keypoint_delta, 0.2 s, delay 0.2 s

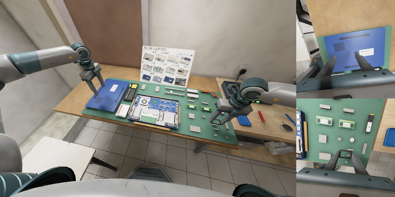R 397 520 275, 0 100 1, 98 1 -22, 51. L -339 480 501, 0 100 0, 22 0 98, 76. Base. Camera 600, 0 76 65, 100 0 0

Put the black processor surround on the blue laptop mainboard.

R403486552505500497496500499 L499501501501499500501499500 B500500500
